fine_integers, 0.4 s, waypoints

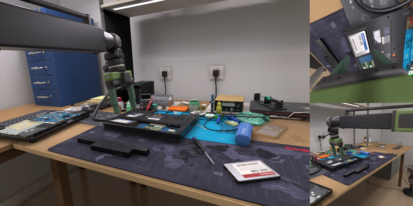R 664 -538 95, -14 -11 -99, 62 -79 0, 87. Camera -52 -419 272, 92 -31 -22, -33 -94 -5
66442,-53771,9523,29068,10023,-2526,8738

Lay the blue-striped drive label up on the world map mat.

66554,-52701,9319,31352,984,-1633,11000
